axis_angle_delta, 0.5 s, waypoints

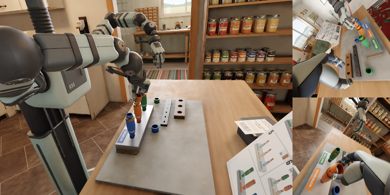R 397 0 169, -26 9 -96, 31 95 0, 27, tips 13 20 104, 20 59 105, 5 59 105, -8 36 47. L 435 277 218, 0 1 -100, -56 83 0, 39, tips 12 -13 105, 20 -65 106, 5 -65 105, -9 -34 55. Base. Camera 582 -566 460, -23 86 -45, 97 22 -8

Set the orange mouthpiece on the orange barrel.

right position: -0.5 0.1 -0.8; rotation: -0.01 -1.00 -0.07 2.4; gripper: 1.2; thumb: 0.0 0.9 -0.2; index: 0.0 -0.3 -0.1; middle: 0.0 -0.6 -0.2; ring: 0.0 0.0 0.0
left position: 0.0 0.0 0.0; gripper: 3.9; thumb: 0.0 0.0 0.0; index: 0.0 0.1 0.0; middle: 0.0 0.0 0.0; ring: 0.0 0.0 -0.1
base: 0.0 0.0 0.0
